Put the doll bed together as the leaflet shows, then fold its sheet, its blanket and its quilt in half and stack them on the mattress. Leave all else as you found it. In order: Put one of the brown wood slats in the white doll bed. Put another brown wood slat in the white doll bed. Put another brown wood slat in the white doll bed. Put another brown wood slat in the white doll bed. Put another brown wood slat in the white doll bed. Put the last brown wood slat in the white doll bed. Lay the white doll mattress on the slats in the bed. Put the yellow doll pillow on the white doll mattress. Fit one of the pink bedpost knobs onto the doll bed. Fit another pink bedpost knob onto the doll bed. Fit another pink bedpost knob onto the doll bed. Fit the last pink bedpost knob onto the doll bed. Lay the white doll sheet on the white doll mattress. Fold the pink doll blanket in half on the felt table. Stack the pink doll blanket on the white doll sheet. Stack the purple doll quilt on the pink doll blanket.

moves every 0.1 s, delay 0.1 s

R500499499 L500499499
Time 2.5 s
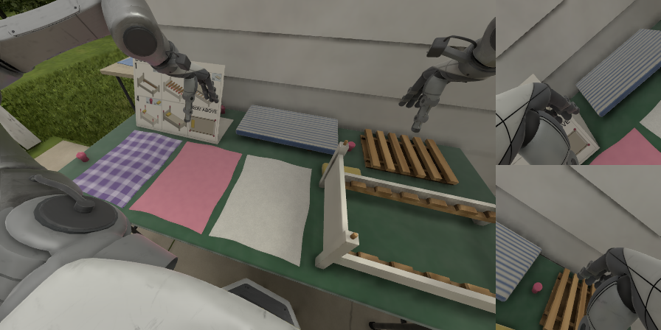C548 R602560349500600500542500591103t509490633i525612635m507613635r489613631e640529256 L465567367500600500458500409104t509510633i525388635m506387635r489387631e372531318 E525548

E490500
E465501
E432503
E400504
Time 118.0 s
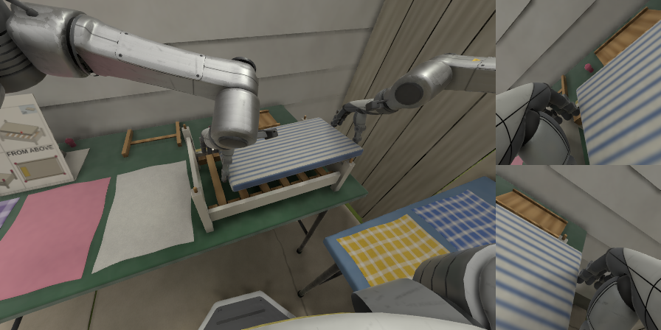C546 R580588374496600501479498598097t509495633i524604637m507613635r489613632e639518282 L478588339486599499543505410101t509507633i525391636m506387635r489387631e415509312 E488546

Li500504501
Li500505501
R496500498 Li500505501
R496500499 L501498501
R496500499i502500500 L501499502i501503501
R496500500502501500500 L501500503501498500500
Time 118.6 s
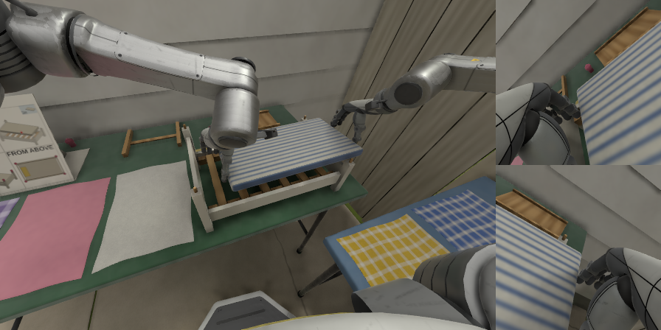C546 R579588374496600501479498598098t509494633i524604637m507613635r489613632e639518282 L478588339486599499543505410100t509507633i524395636m506387635r489387631e415509312 E488546

R496501500503501500500 L501503502
R496503499504501500500 L501506501502498500500i500503501
R496504498504501500500 L502508500503498499500i500502500
R496505497504501500500 L502509500503498499500i500496499
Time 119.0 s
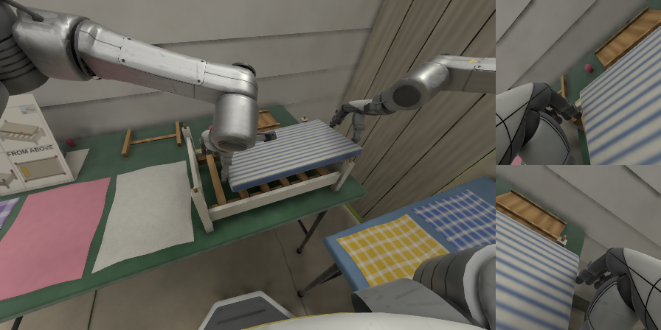C546 R579588375496600503480496598099t509493633i524603637m507613635r489613632e639518283 L477591340486599501543507410099t509508633i525398638m506387635r489387631e415510313 E488546

R496507497i501502500 L502510500502498499500i500491498
R497508498503501499500 L502511501i500491498
R497509498 L502511501501497499500i500495499
R497510497504501499500i502502499 L502510501i500498499
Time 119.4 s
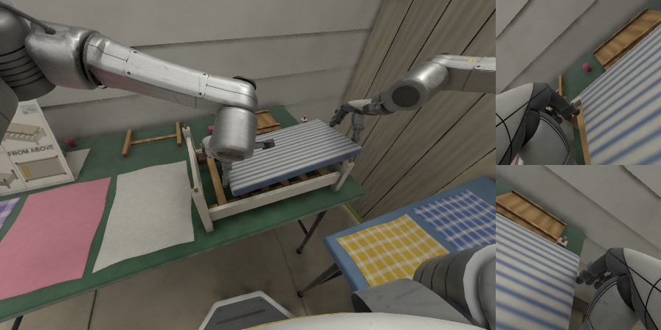C546 R579588375498600504479495598099t509493633i524603637m507613635r489613632e639518283 L477595340487599503543508410104t509508633i525389635m506387635r489387631e416512314 E488546

R497511497504501499500i502503499 L502510502502498499500
R497512498504502499500i502504499 L502510502502498498500
R497512498504502499500 L502509502
L501510502
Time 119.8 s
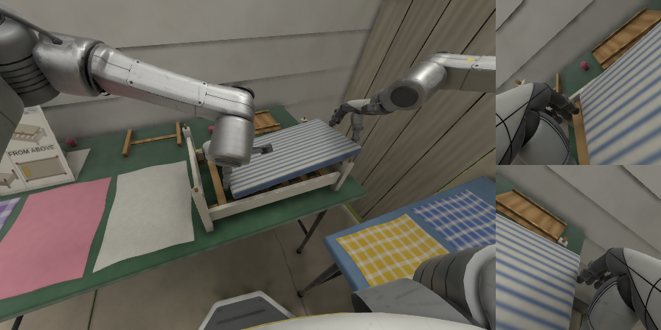C546 R579588375499600505478495597100t509493633i524605637m507613635r489613632e639518284 L478598340490599504543508410104t509509633i525388635m506387635r489387631e415515315 E488546

Ri503502499 L502508502
hold
Ri502499500 L501503502502497500500
Ri502498501
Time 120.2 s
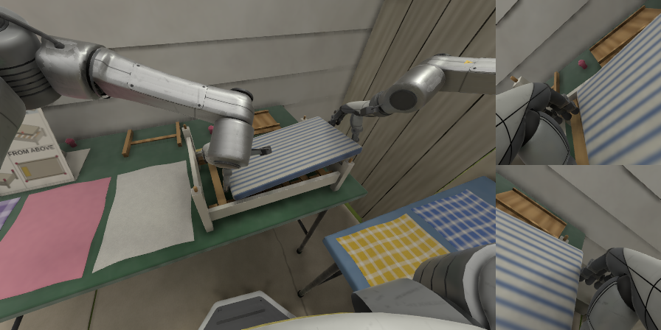C546 R579589375499600506478494597101t509492633i525607636m507613635r489613632e639518284 L477600340491600503543507410104t509509632i524388634m506387635r489387631e414516315 E488546

Ri502497501
Ri501495502
Ri501496501 Li501501500
Ri501495501 Li501500500
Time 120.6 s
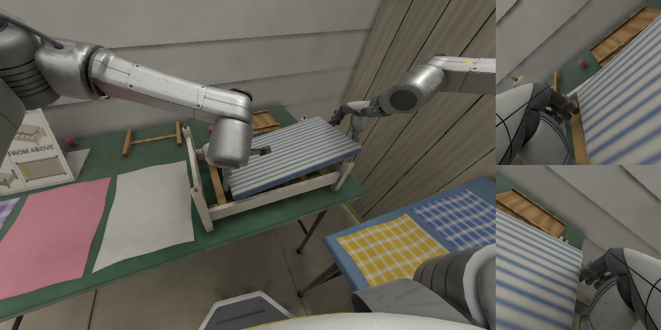C546 R579589375499600506478494597101t509492633i525607636m507613635r489613632e639518284 L477600340491600503544507410104t509509632i524388635m506387635r489387631e414516315 E488546

Li500501501
R496507497i502500500 Li500500501
Ri502503499
Ri502505499
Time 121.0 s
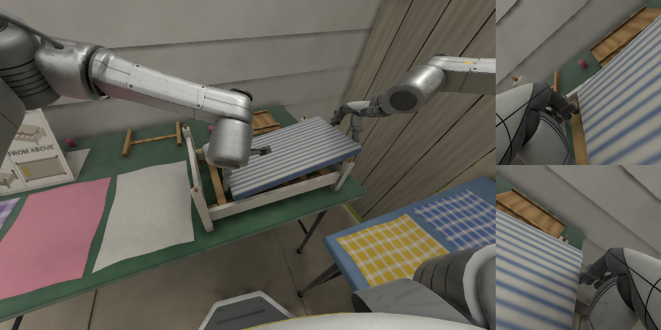C546 R579589375499600506478494597100t509492633i524604637m507613635r489613632e639518284 L477600340491600503544507410104t509509632i525388635m506387635r489387631e414516315 E488546

Ri502506498
Ri503507498 Li501499499
R496506498i503507498
R496505498i503508497 L502502502i501498499
R496503498i503509497 L502500502i501496499
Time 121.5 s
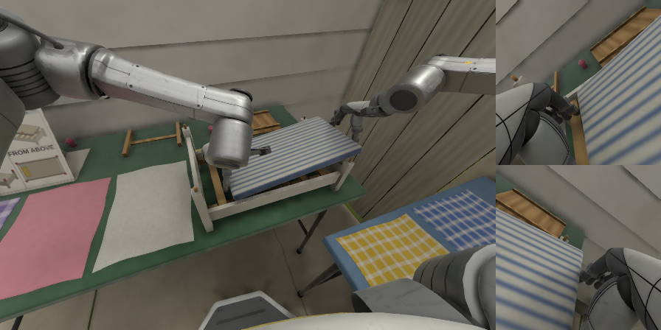C546 R579589375499600506478494597100t509493633i524606637m507613635r489613632e639518284 L477600340491600503544507410104t509509632i525391636m506387635r489387631e414516315 E488546

R496500498502502499500i503509497 L502499502i501495498
R496499498i503510497 L502498502i501495498
R496497498i503509497 L501497502
R496496498i502506498 L501496502500498500500i501495498
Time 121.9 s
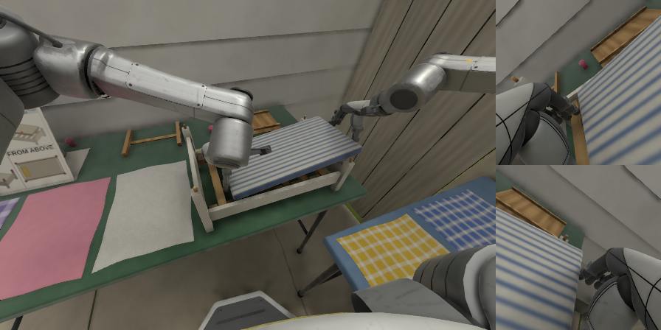C546 R579589375500600506479495598102t509495633i526613635m507613635r489613632e639518283 L477599340491600504544507410104t509509633i525390635m506387635r489387631e414515315 E488546

L502497502
R496498498i501501499 L502498502
hold
Ri501500500 L502498501i500497499
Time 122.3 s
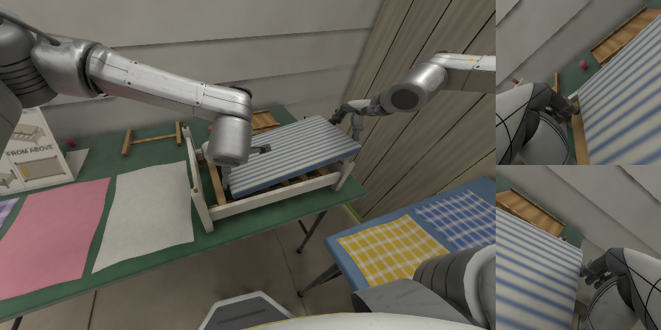C546 R579588375500600507479494598103t510495633i526616634m507613635r489613632e639518282 L477599340491599504543507410103t509507633i525389635m506387635r489387631e414515314 E488546

Ri501501500 Li500498499
hold
R496500498i501500500
L502498500500497500500i500497499
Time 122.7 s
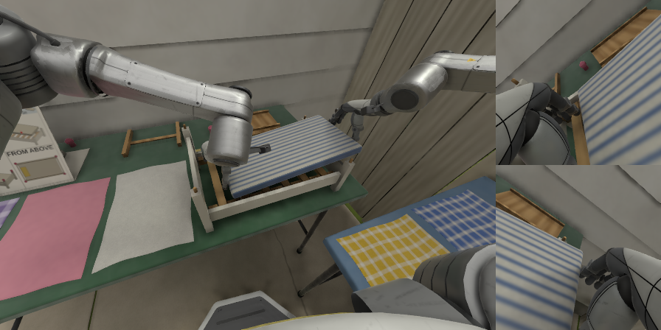C546 R579588375500600507479493598103t509494633i525615634m507613635r489613632e639518282 L477599340491599504543507410101t509506633i525391636m506387635r489387631e414515314 E488546

Ri501499500
hold
Ri500499500
L502498501
Ri501499500
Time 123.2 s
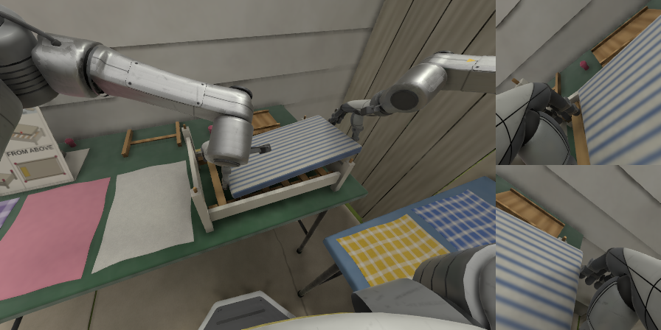C546 R579588375500600507479493597102t509494633i525613634m507613635r489613632e639518282 L477599340490599504544508410101t509506633i525391636m506387635r489387631e414515314 E488546

hold
Ri501498501
Ri501496502
Ri501494502
Ri501493502
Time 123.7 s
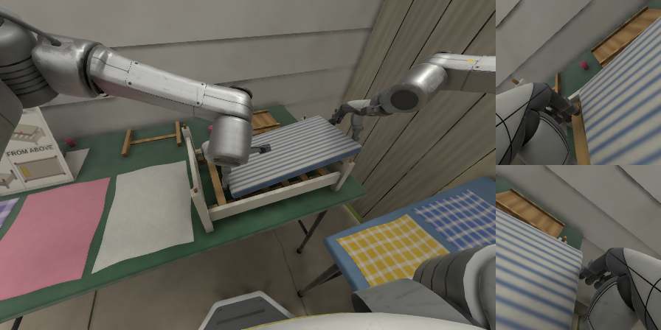C546 R579588375500600507479493597103t509494633i525612635m507613635r489613632e639518282 L477599340490599504544508410101t509506633i525390636m506387635r489387631e414515314 E488546

hold
R496500497i501495501
R496501497501501500500i501494501 L502499500501498500500
R496503497
R497504496501501501500i501495501 L503499499501497501500
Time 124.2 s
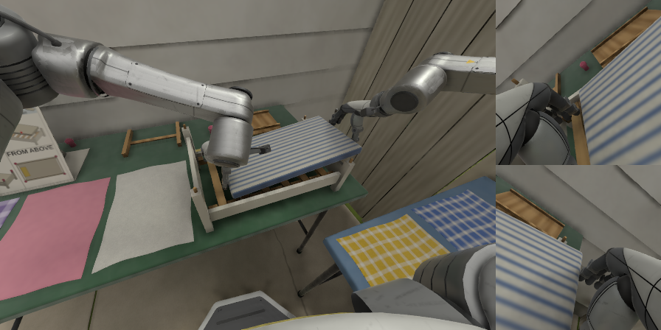C546 R579589375499600508479492597101t509493633i524608636m507613635r489613632e639518282 L477599341490599504543508410101t509506633i525390636m506387635r489387631e414515314 E488546

R497505496501501501500i501493502 L503499499502497501500
R497504496501501501500 L503499499
R496504496502501501500i501492502 L502500499501498501500
R496504496 L502500500501498501500
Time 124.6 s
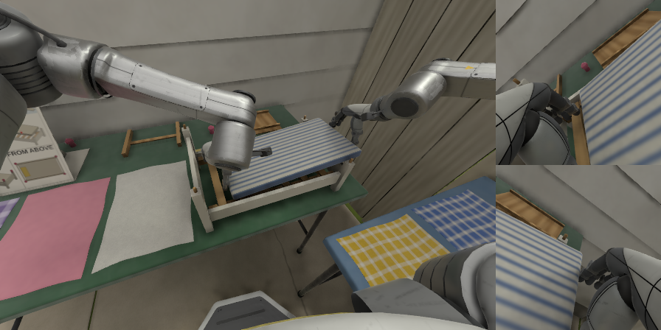C546 R579591374498600509479490597101t509493633i524607636m507613635r489613632e639518281 L477599340489599506544511411101t509506633i525390636m506387635r489387631e416515315 E488546

R497503496 L502499500
R497502496501501500500 L502499500501497500500
R497502497
hold
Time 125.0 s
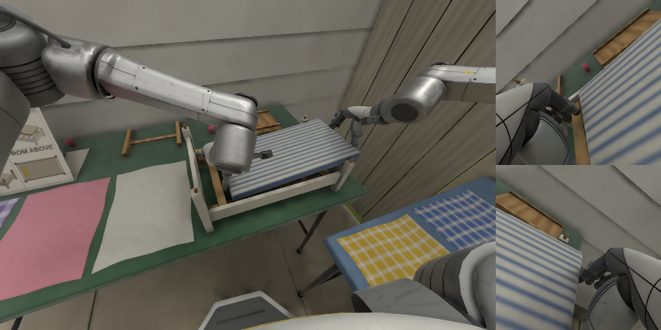C546 R579592374497599511479488597100t509493633i524605637m507613635r489613632e640518281 L477600340488599508543512411102t509506633i525390636m506387635r489387631e417515315 E488546

R496500497i502494501
hold
hold
Ri502494501
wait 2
Ri501494502
Ri501493502
Ri502494501
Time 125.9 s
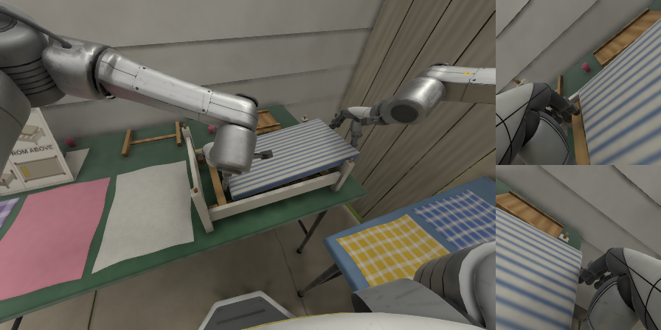C546 R579593374497599511479488597099t509493633i524604637m507613635r489613632e640519281 L477600340487599508543512411102t509506633i525390636m506387635r489387631e417515315 E488546

Ri502495500
Ri502498500
Ri502499500
R497499497i502498501 L502498500
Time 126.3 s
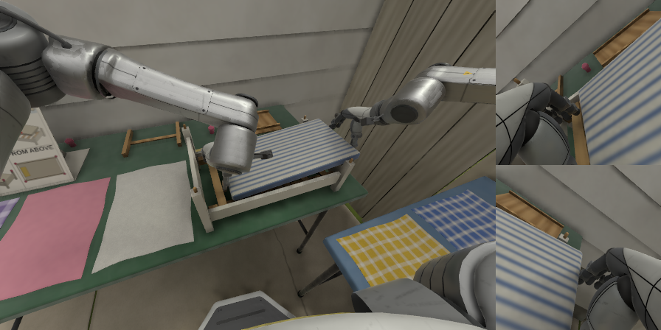C546 R579593374497599511479488597098t509493633i524602637m507613635r489613632e640519281 L477600340487599508543512411102t509506633i525390636m506387635r489387631e417515315 E488546

R498499498i502498501 L501498499
R499499499i502498500 L500497499
R501499499i502499500 L499497499
L498495499
L498491499
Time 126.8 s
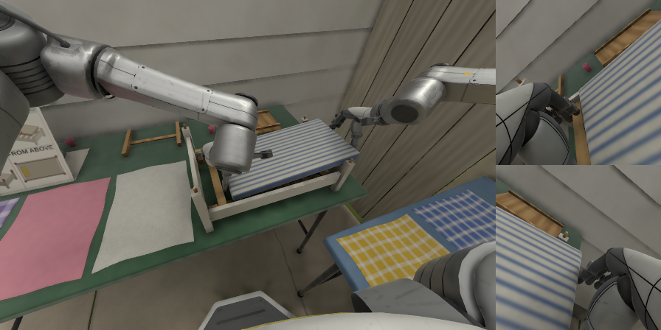C546 R580593374497599511480488597097t509494633i525603637m507613635r489613632e640519281 L477600340488599508544512411102t509506633i525390636m506387635r489387631e417515315 E488546

Ri500501500 L498487499
L499485499
Ri499500500 L499483499
Ri499500500 L500481499
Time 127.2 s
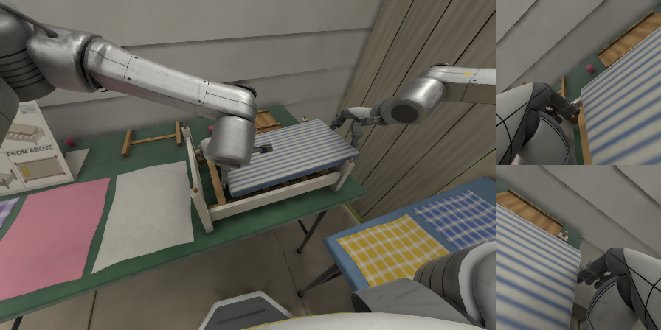C546 R580593374497599511480488597098t509494633i526604637m507613635r489613632e640519280 L476595340488599507545512412102t509506633i525390636m506387635r489387631e416512313 E488546

L500477500
Ri500506499 L500471501
Ri500508498 L500466501
L499463502
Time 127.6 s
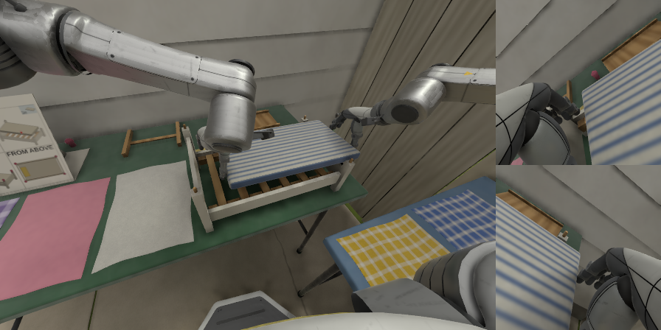C546 R580593374497599511480488597098t510495633i525606637m507613635r489613632e640519280 L476585340488599507545512412101t509506633i525390636m506387635r489387631e414506310 E488546

Ri500503499 L499462503
L499463502
Rt499497500 L499468501t499503500
Rt499496500 L499476501t499504500
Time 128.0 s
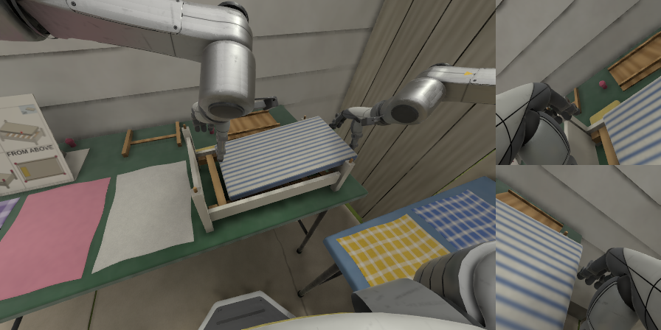C546 R580593374497599511480488597101t509495633i525612635m507613635r489613632e640519281 L476571342488599507545512412101t509506633i525390636m506387635r489387631e411498306 E488546

L499485501
Rt500498500 Lt500501500
hold
hold
